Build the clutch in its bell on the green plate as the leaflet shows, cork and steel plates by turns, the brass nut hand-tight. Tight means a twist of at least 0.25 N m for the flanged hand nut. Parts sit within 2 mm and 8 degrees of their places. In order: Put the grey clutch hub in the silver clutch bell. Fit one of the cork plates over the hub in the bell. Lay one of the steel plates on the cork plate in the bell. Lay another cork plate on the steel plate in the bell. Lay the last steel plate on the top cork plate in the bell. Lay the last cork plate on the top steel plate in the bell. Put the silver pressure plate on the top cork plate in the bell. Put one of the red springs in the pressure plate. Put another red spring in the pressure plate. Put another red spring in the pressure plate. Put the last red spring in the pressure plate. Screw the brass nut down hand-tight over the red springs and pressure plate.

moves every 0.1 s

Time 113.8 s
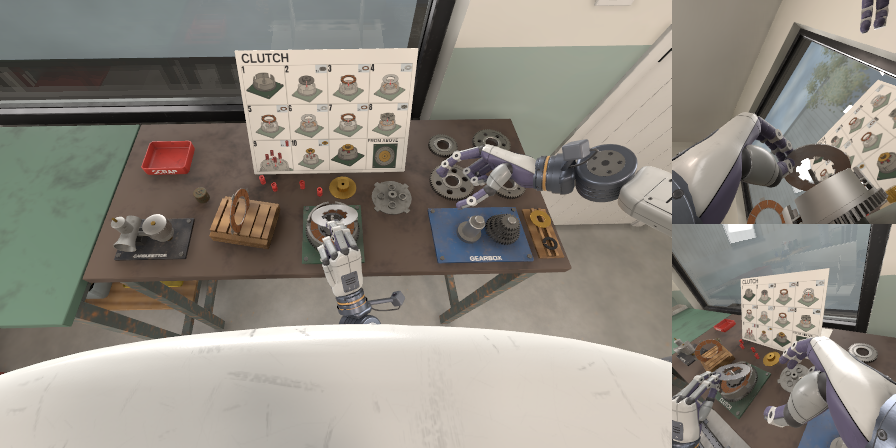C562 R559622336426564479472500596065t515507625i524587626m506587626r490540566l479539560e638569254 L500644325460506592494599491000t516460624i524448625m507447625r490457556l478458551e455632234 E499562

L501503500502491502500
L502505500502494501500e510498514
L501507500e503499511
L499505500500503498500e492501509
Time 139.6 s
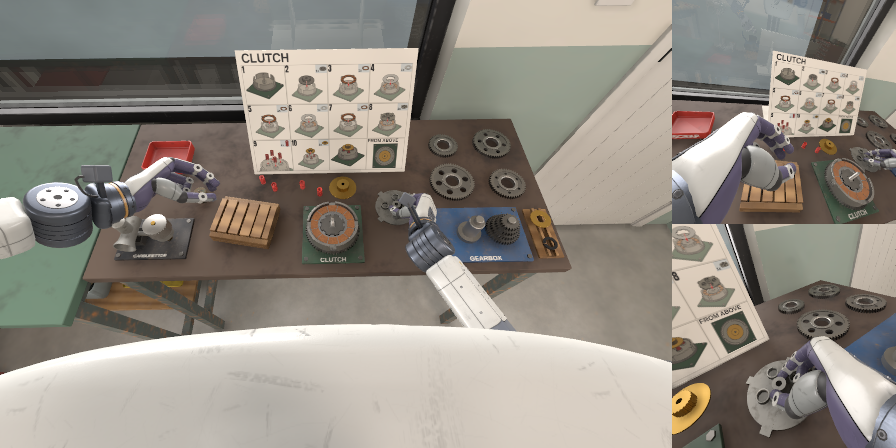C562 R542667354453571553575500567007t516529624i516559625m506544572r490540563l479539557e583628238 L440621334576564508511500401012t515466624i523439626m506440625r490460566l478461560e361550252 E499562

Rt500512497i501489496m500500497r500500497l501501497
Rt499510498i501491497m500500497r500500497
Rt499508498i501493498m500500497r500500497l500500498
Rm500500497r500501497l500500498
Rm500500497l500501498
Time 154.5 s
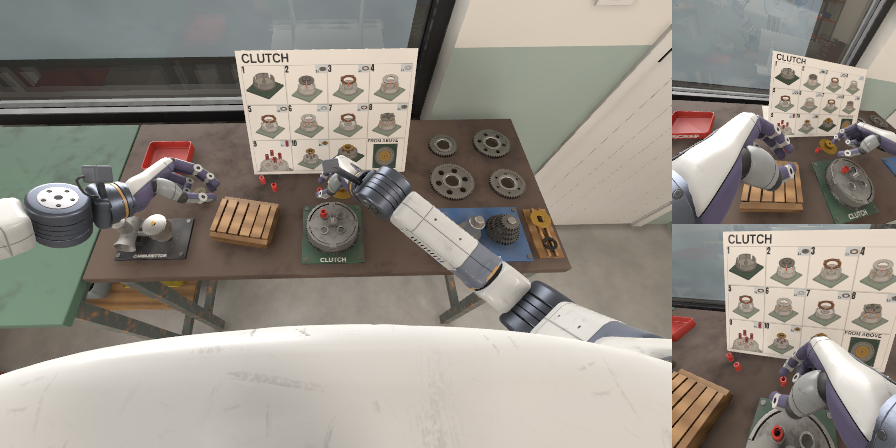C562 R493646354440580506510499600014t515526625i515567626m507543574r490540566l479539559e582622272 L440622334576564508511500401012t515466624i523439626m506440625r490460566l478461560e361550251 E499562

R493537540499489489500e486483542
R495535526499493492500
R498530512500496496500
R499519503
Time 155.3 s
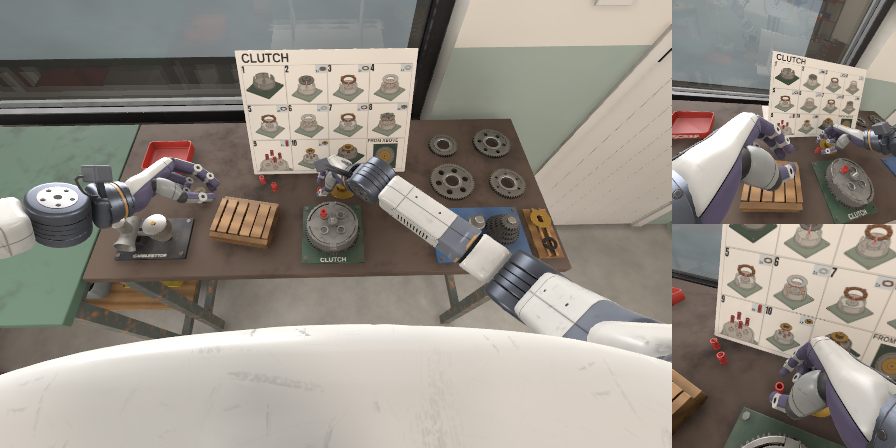C562 R491662365450586499498500600013t515527625i515567626m507543574r490540566l479539559e577617284 L440621334576564508511500401012t515466624i523439626m506440625r490460566l478461560e361550252 E499562

R500511500t500508498i501492498m500500499r500500499
R500512500t500501500i500499500m500501500r501500500
R500510500t501507499i501493499m500500499r500500499l500500499
Rt501513496i502487496m500500497r500500497l501500497
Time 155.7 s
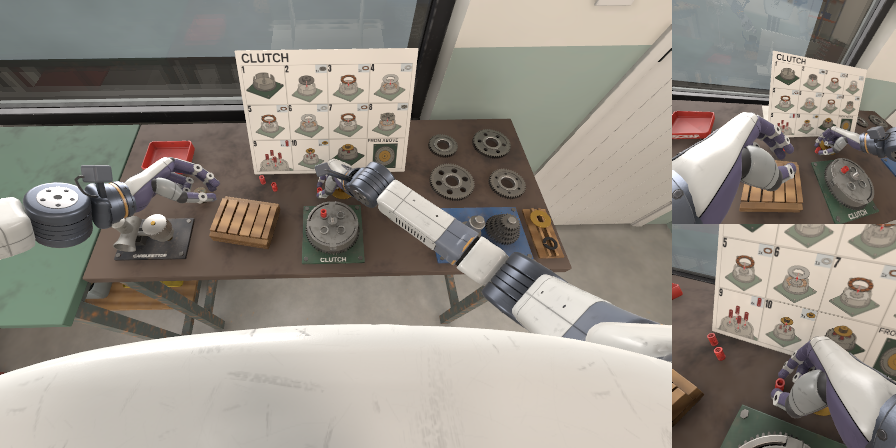C562 R491666365450586499498500600004t516533623i516560625m507543573r490540565l479539559e576618283 L440621334576564508511500401012t515466624i523439626m506440625r490460566l478461560e361550252 E499562

Rt499498501i499502501m500500501r500500501l500500501
Rt499495501
Rt499494501i498506501r500500502l500500502
Rt500497501i500502500
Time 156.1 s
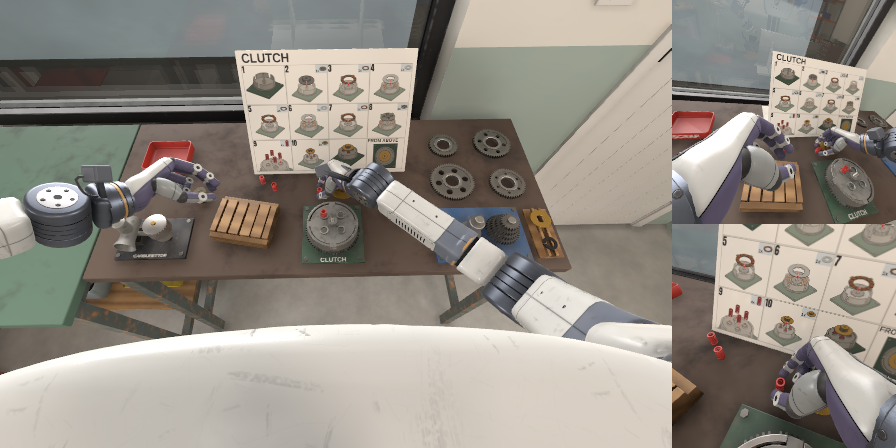C562 R491666365450586499498500600010t515529624i515565626m507544575r490540566l479539560e576618283 L440621334576564508511500401012t515466624i523439626m506440625r490460566l478461560e361550252 E499562

Rt500505500i501494500
Ri500495500
Rt500506500i500494500
Rt500505500i501494500
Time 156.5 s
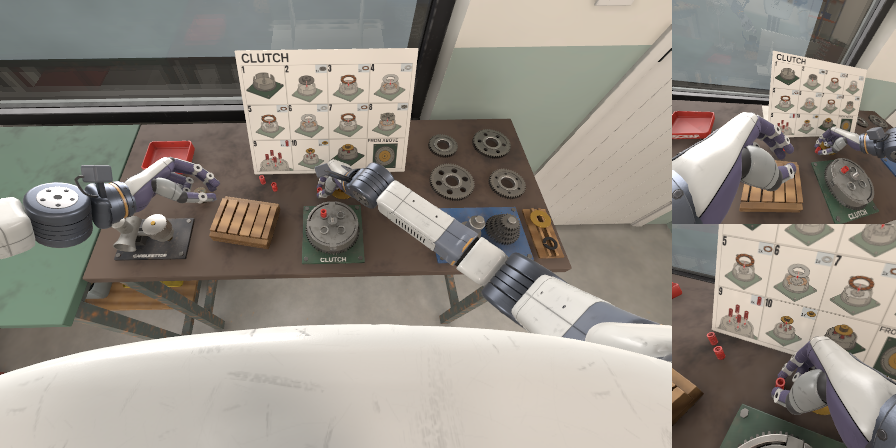C562 R491666365450586499498500600003t515533625i515560626m507544575r490540566l479539560e576618283 L440621334576564508511500401012t515466624i523439626m506440625r490460566l478461560e361550252 E499562

Rt501502499i501495499m500500499r500500499l500500499
Rt501506498i502492497m500500497r500500497l500500497
Rt501507497i501493497l501500497
Rt500510497i501492497m500500497r500500497
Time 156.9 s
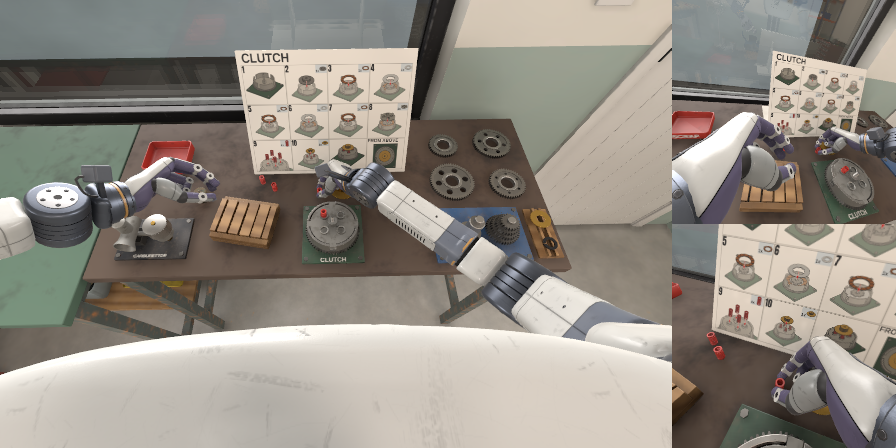C562 R491666365450586499498500600002t515534624i516558626m507544572r490540564l479539557e576618283 L440621334576564508511500401012t515466624i523439626m506440625r490460566l478461560e361550252 E499562

Ri501492498m500500497r500500497l501501497
Rt500509498m500500497r500500497
hold
R500499500t501508498i501491497m500500497r500501497l500500498
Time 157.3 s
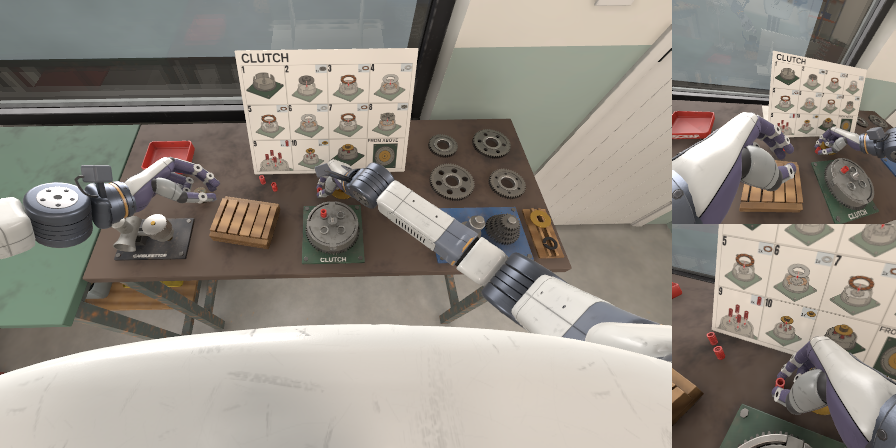C562 R491666365450586499498500600002t515534624i516558626m507544569r491540560l479540554e576618283 L440621334576564508511500401012t515466624i523439626m506440625r490460566l478461560e361550252 E499562

R500490500
R500479499m500500497l500501498
R503466494500498500500
R508459486500496500500m500501498r499501499l500501499e523490503
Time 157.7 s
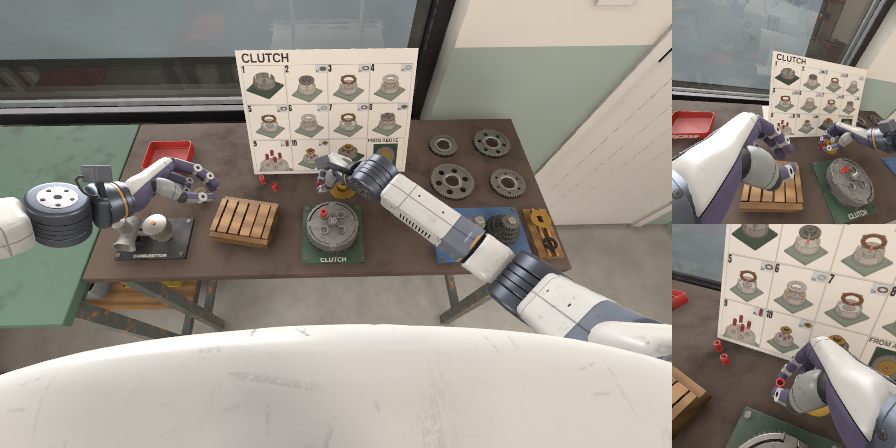C562 R492657364450586498497500600002t515534624i516558626m507544566r491541558l479541552e578617284 L440621334576564508511500401012t515466624i523439626m506440625r490460566l478461560e361550251 E499562

R514459477500493500500
R518465468500490500500
R522476461499487500500
R523485458499486500500
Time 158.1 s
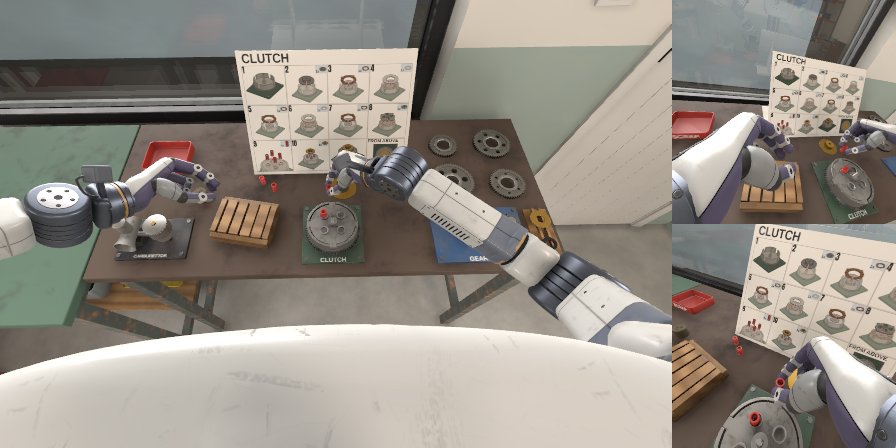C562 R499644351451587491483500599002t515534624i516558626m507545565r490542558l479541552e592613282 L440622334576564508511500401012t515466624i523439626m506440625r490460566l478461560e361550252 E499562

R521498463499488501500
R515508472500491501500
R508515484
R503517494500497500500
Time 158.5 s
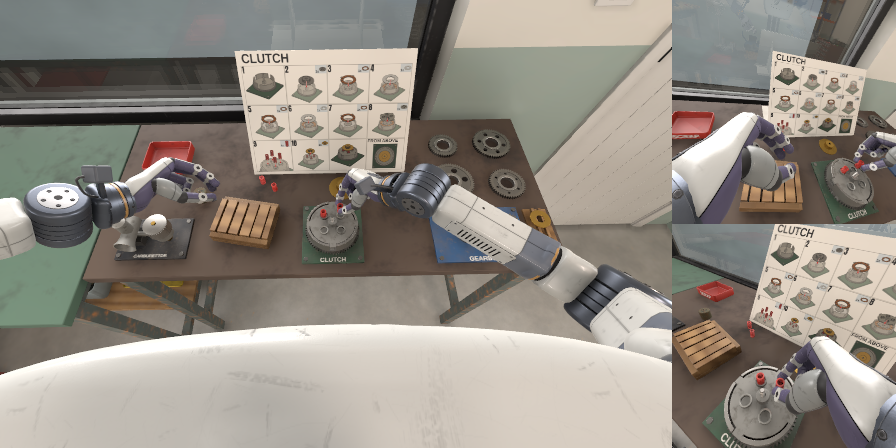C562 R504647341451586487473500596002t515534624i516558626m507545565r490542558l479541552e602610275 L440622334576564508511500401012t515466624i523439626m506440625r490460566l478461560e361550252 E499562

R501513500499499500500
hold
hold
hold
R500501500
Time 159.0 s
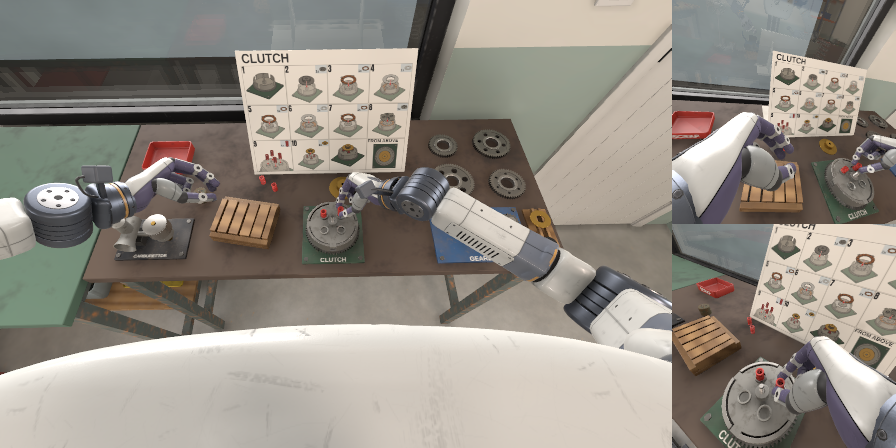C562 R505650341451586485472501596002t515534624i516558626m507545565r490542558l479541552e602610275 L440622334576564508511500401012t515466624i523439626m506440625r490460566l478461560e361550252 E499562

R500503500501500501500
R500505500
R501505500
R501504500
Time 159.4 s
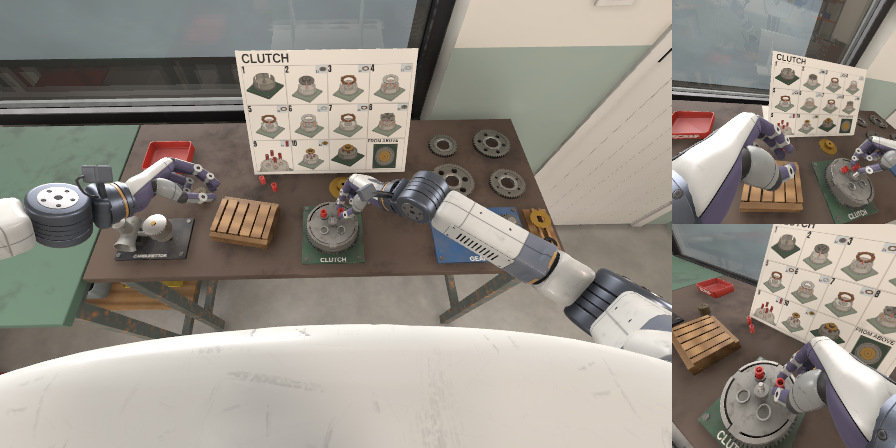C562 R505651341451586486472500596002t515534624i516558626m507545565r490542558l479541552e602611274 L440622334576564508511500401012t515466624i523439626m506440625r490460566l478461560e361550252 E499562

R500504500
hold
hold
hold
Rt501506498i501494498
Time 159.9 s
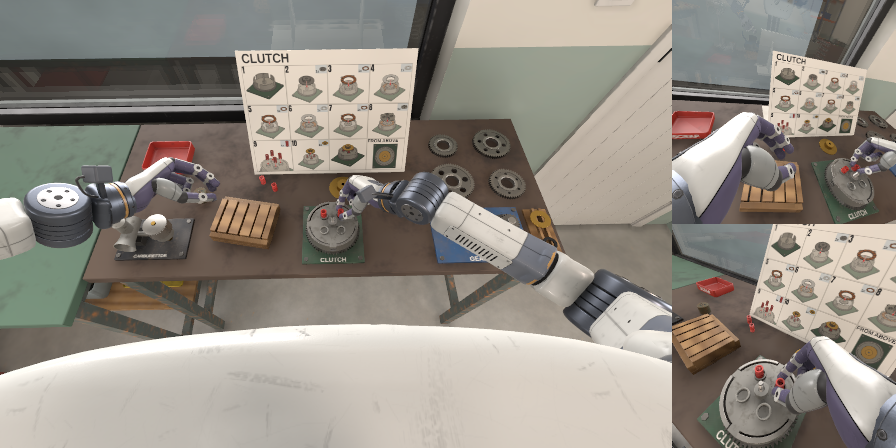C562 R505652341450586486472500596002t515534624i516558626m507545565r490542558l479541552e602611274 L440622334576564508511500401012t515466624i523439626m506440625r490460566l478461560e361550252 E499562

Rt500502499i500498499
Rt500499500i500501500
Rt500497500i500503500
Rt500495500i499505500
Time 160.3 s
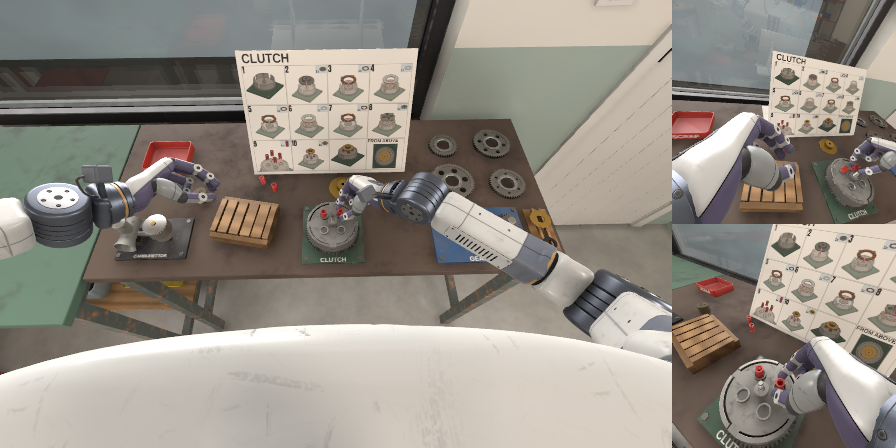C562 R505652341450586486472500596006t515531624i516560626m507545565r490542558l479541552e602611274 L440622334576564508511500401012t515466624i523439626m506440625r490460566l478461560e361550252 E499562

Rt500492500i499509500m500500502r500500503l500499503
Rt500495500i499507500m500499506r500500504
Rt500498500i500503500m500500505r500499503
Rm499501504r500500502l500500502
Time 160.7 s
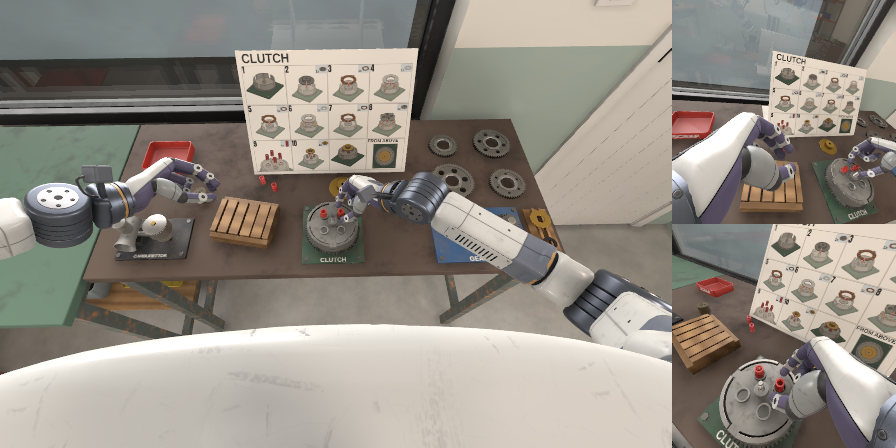C562 R505652341450586486472500596015t515526624i515568626m507544570r490541561l478540555e602611274 L440622334576564508511500401012t515466624i523439626m506440625r490460566l478461560e361550252 E499562

Rm499500502r500500502
Rm500500502r500500502l500500502
Rm500500502r500500502
Rm500500502r500500502l500500502
Rr500500502
Rm500499501l501500501
Rm500499501r500499501
R500494500r500499501l501499501
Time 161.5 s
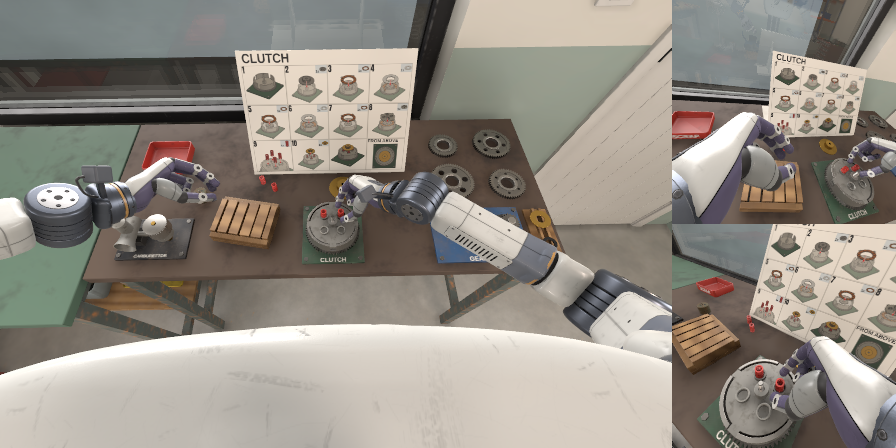C562 R505652341450586486472500596015t515526624i515567626m506544573r490541565l478540558e602611274 L440622334576564508511500401012t515466624i523439626m506440625r490460566l478461560e361550252 E499562

R500483500
R492478505500500502500
R479483514498500505500
R466494523497500509500e474504522
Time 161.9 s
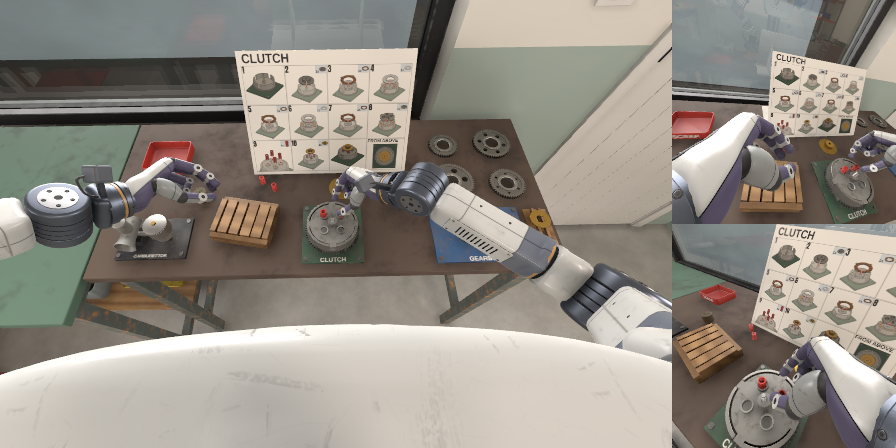C562 R501646343448584486472499596014t515526624i515567626m506543574r490540566l479539559e600611277 L440622334576564508511500401012t515466624i523439626m506440625r490460566l478461560e361550252 E499562

R459506529497500511500
R456514530497500512500
R456516530497500512500
R456516530497500512500
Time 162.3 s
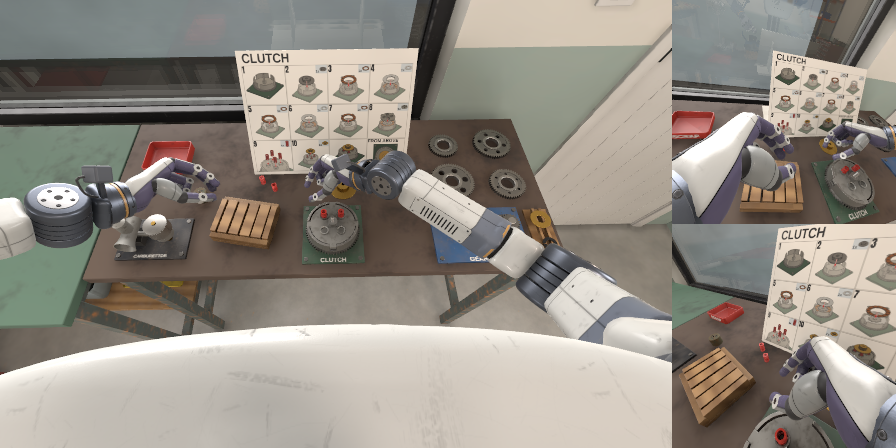C562 R484649354436574481472500596014t515526624i515567626m506543574r490540566l479539559e586613286 L440622334576564508511500401012t515466624i523439626m506440625r490460566l478461560e361550251 E499562

R456516531497500512500
R456518531497501512500
R457519530497501512500
R465521524497501509500
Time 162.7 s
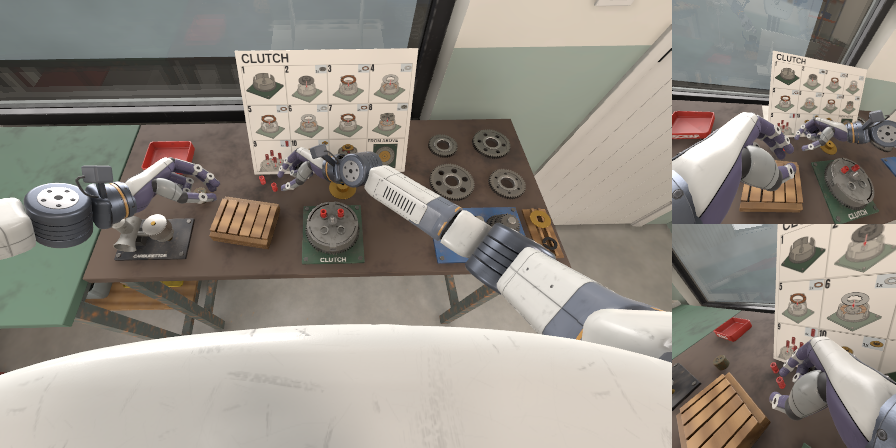C562 R467655366425562478472500596014t515526624i515567626m506543574r490540566l479539559e566612294 L440622334576564508511500401012t515466624i523439626m506440625r490460566l478461560e361550252 E499562

R480523515499501505500
R492521506500501502500
hold
R500504500
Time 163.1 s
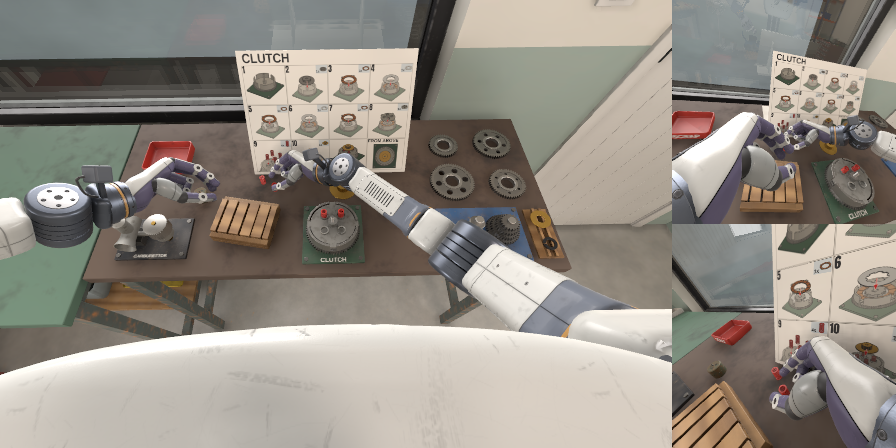C562 R461662370421558478472500596014t515526624i515567626m506543574r490540566l479539559e554612295 L440622334576564508511500401012t515466624i523439626m506440625r490460566l478461560e361550252 E499562

R501501500500500500500
hold
hold
R500506500t500501500i500498500
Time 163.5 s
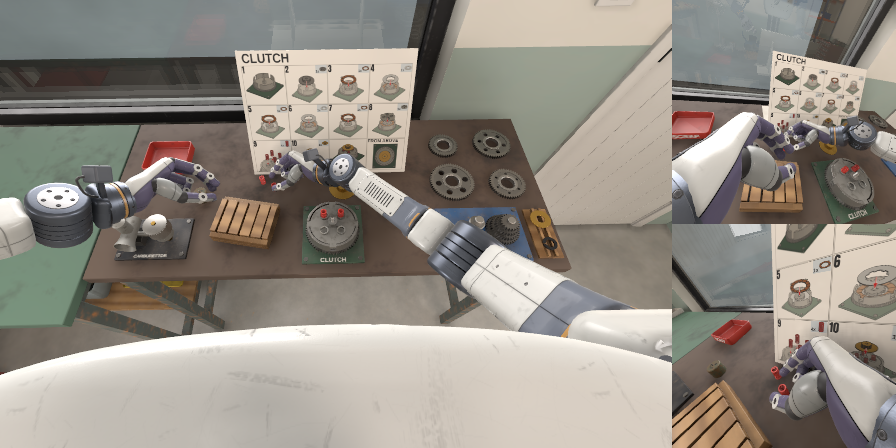C562 R461662370421558478472500596014t515526624i515567626m506543574r490540566l479539559e554612295 L440622334576564508511500401012t515466624i523439626m506440625r490460566l478461560e361550252 E499562

R500511499t501506499i501493498r500500499
R499512499t500503500i500497500r500500501
R499509499t501507498i501492498m500500499r500500499
R500506500t500499500i500502500m500500501r500500501
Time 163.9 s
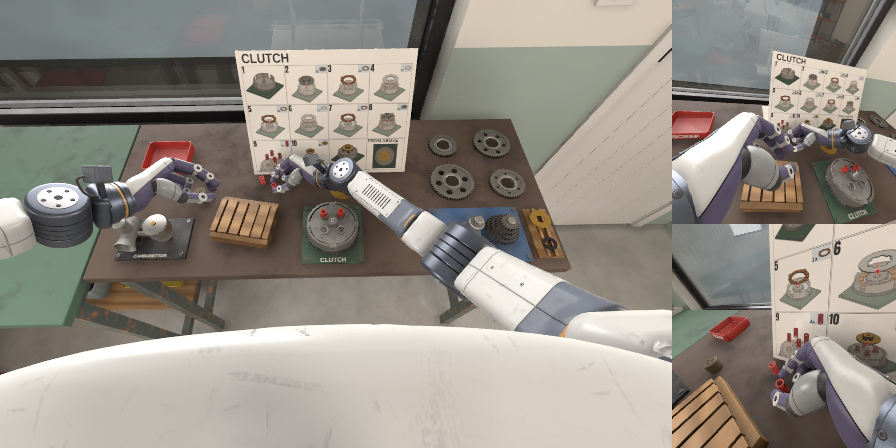C562 R461666370421558478472500596007t515531624i516562625m506543574r490540566l479539559e550612294 L440622334576564508511500401012t515466624i523439626m506440625r490460566l478461560e361550252 E499562

Ri499502500m500500501r500501500
Rt499497501i499504501r500500501
Rr500500499
Rr500499500
Rt500505500i500496500
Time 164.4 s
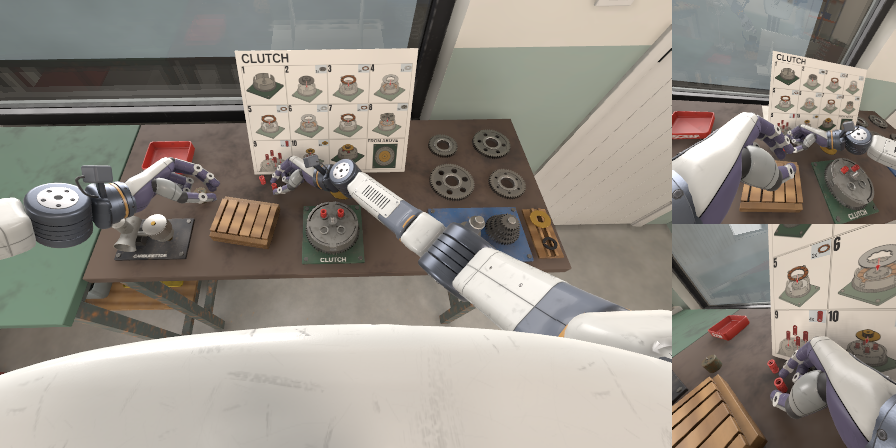C562 R461667370421558478472500596010t515529624i515564625m506543575r490540566l479539559e550613294 L440622334576564508511500401012t515466624i523439626m506440625r490460566l478461560e361550252 E499562

hold
Rt500505500i500495500r500501500
Rt500504500i501495500
Rt500499500i500497500
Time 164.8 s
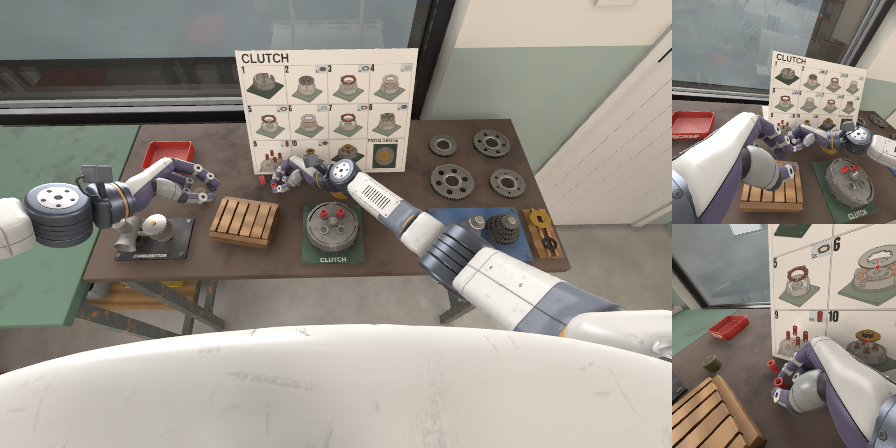C562 R461667370421558478472500596003t515533625i516559626m506543575r490540566l479539559e550613294 L440622334576564508511500401012t515466624i523439626m506440625r490460566l478461560e361550252 E499562

Rt500503499i500496499m500500499r500500499
Rt501507497i501494497m500500497r500500497l500500497
Rt501508498
Rt501509498i501493498m500500497r500500497
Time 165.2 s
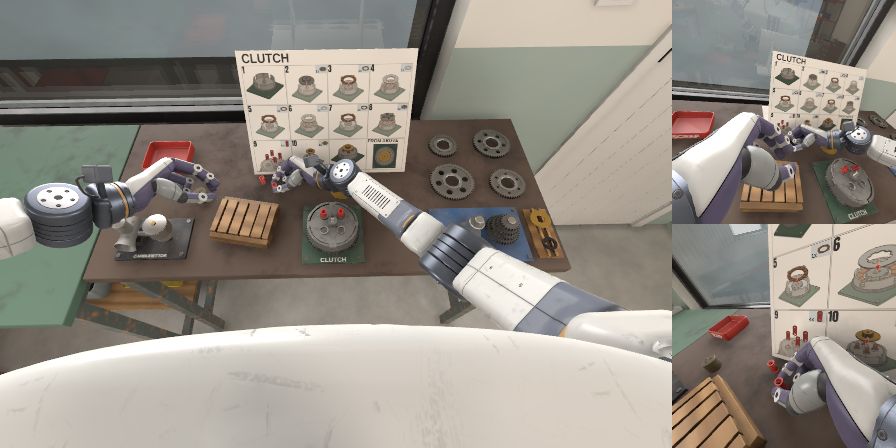C562 R461667370421558478472500596002t515534624i516559625m506544572r490540563l479539557e550613294 L440622334576564508511500401012t515466624i523439626m506440625r490460566l478461560e361550252 E499562

Rt500508498m500500497r500500497l501501498
Rm500500497r500500497l501501498
Rm500500497r500500497l500501498
hold
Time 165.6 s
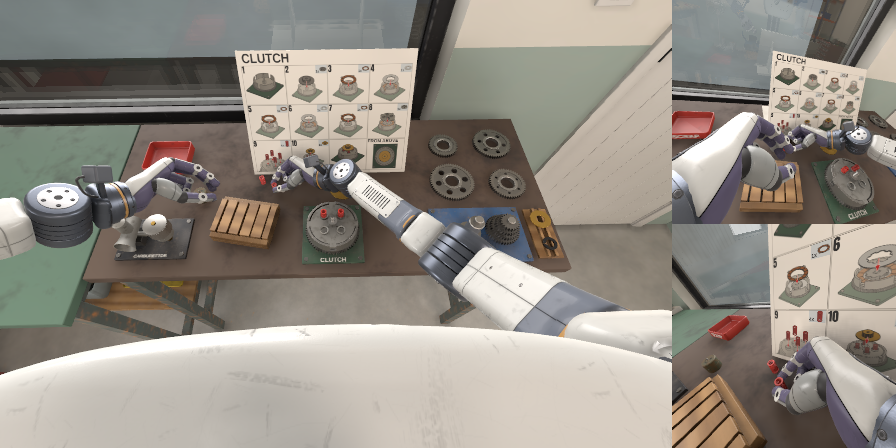C562 R461667370421558478472500596002t515535624i516559626m507544568r490540560l479540554e550613294 L440622334576564508511500401012t515466624i523439626m506440625r490460566l478461560e361550252 E499562

R500498500t501507498m500500497r500501498l500500498
R500488500
R503477499500501500500
R512471490500504500500m500501498r499501499l500501499
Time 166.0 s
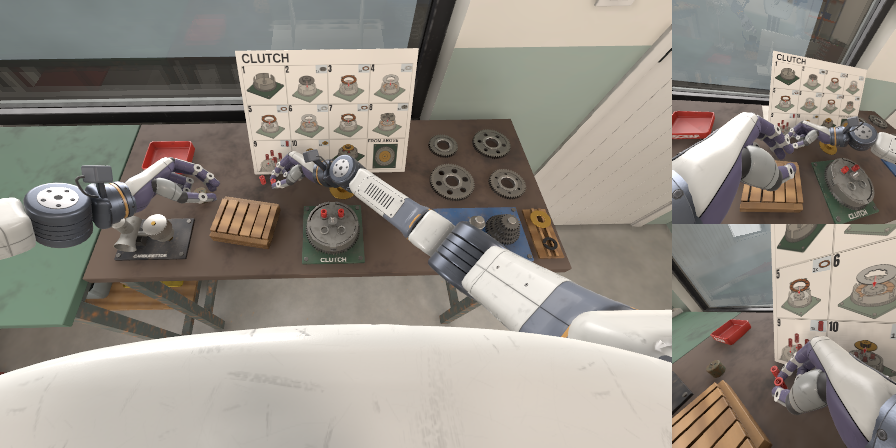C562 R462662370421558478473499596002t515535624i516559626m507544566r490541559l479540553e554612294 L440622334576564508511500401012t515466624i523439626m506440625r490460566l478461560e361550252 E499562

R522472479499507500500e552510485
R530474469499509501500e551519467
R536473465500512501500e542526450
R539475463500513501500
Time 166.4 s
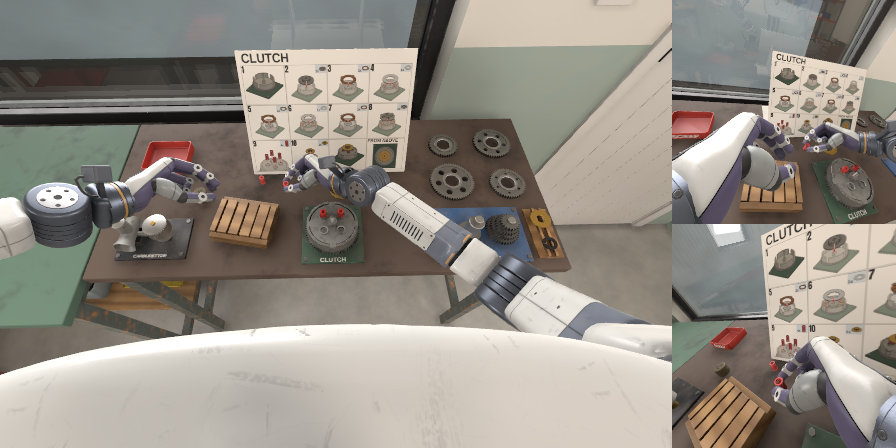C562 R474650358419558490487500599002t515535624i516559626m507545565r490542558l478541552e573619283 L440621334576564508511500401012t515466624i523439626m506440625r490460566l478461560e361550251 E499562

R540476463500514500500
R542479463500514500500
R543481462500515500500
R543487461500515500500
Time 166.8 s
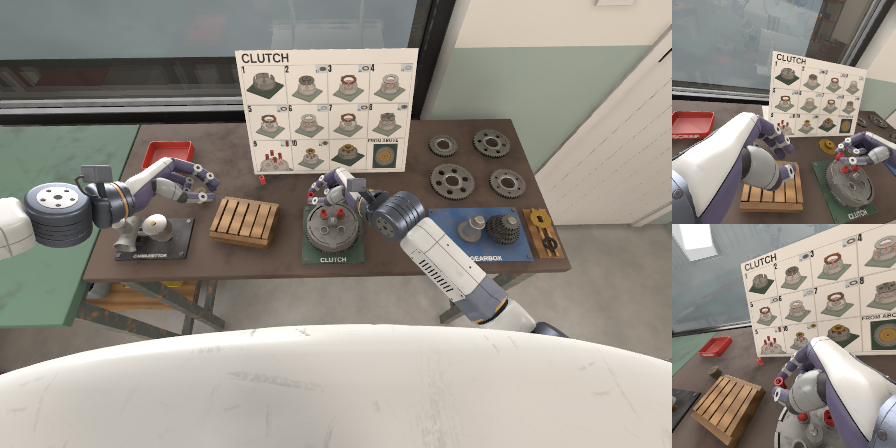C562 R491642344419558506507499600002t515535624i516559626m507545565r490542558l478541552e582627257 L440622334576564508511500401012t515466624i523439626m506440625r490460566l478461560e361550251 E499562

R543495461500514500500
R538506465499513500500
R530515472499510501500
R519521482500507501500
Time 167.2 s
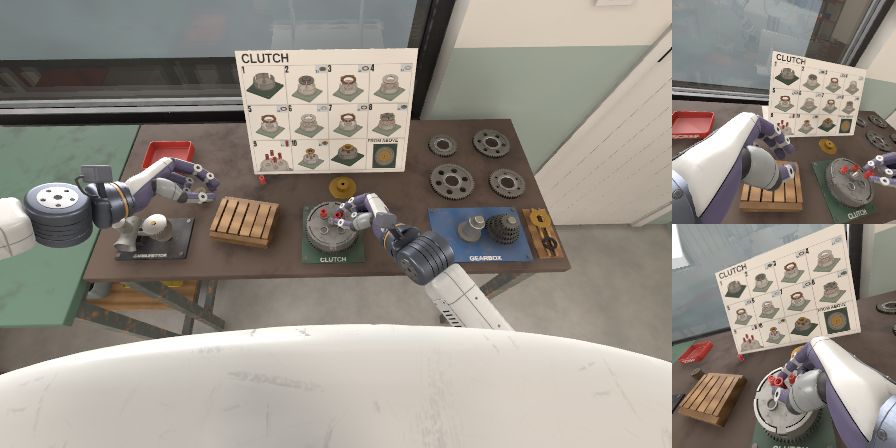C562 R504645332420558519522500597002t515535624i516559626m507545565r490542558l478541552e585627233 L440621334576564508511500401012t515466624i523439626m506440625r490460566l478461560e361550252 E499562

R508523492500503500500
R502518499
R500509501
hold
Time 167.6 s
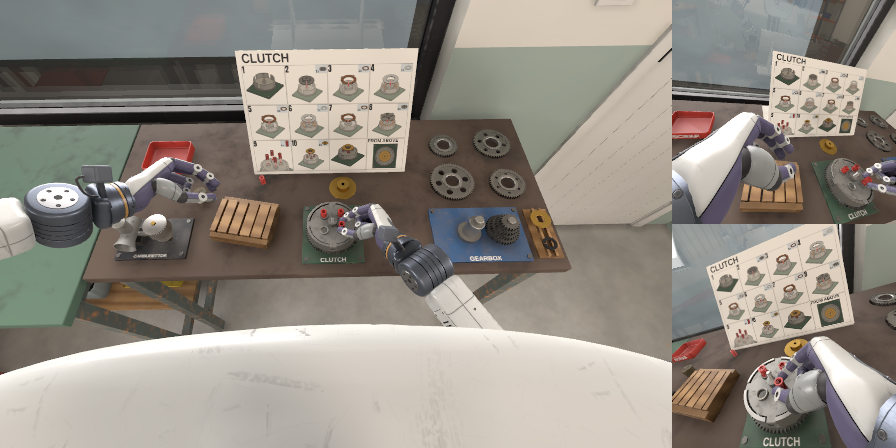C562 R506650330421558520524500597002t515535624i516559626m507545565r490542558l478541552e584627228 L440622334576564508511500401012t515466624i523439626m506440625r490460566l478461560e361550251 E499562

hold
R500501499
R499503499
R499505499
R499505500
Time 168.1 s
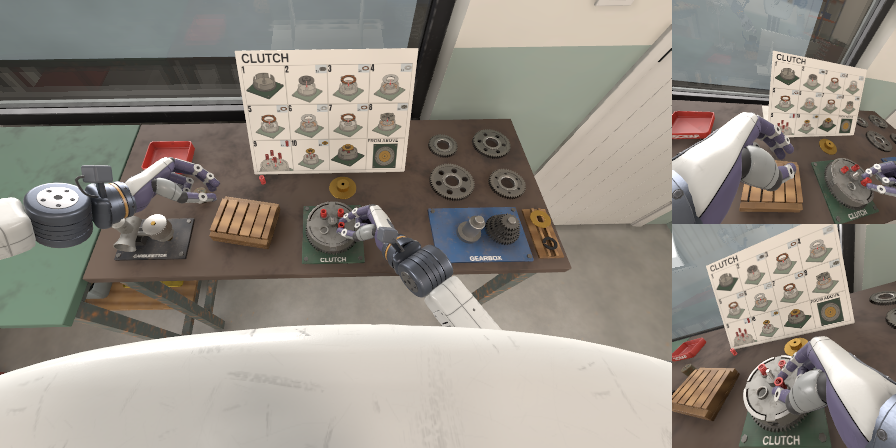C562 R505651330421558520524500597002t515535624i516559626m507545565r490542558l478541552e584627228 L440622334576564508511500401012t515466624i523439626m506440625r490460566l478461560e361550252 E499562

R500505500
R500504500
hold
hold
